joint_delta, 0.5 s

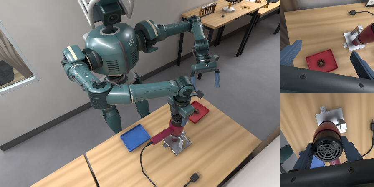R joints 98 0 -98 69 -80 86 160, 492 58 192, 0 0 -100, 100 -5 0, 60. L joints 76 84 -72 128 -103 54 22, 453 280 234, 59 -30 -75, -45 -89 0, 110. Torso joints 423. Base. Camera 765 -290 812, -60 35 -72, 56 82 -7

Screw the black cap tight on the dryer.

R500499497492505499574489 L500499500499500500499500 B500500500
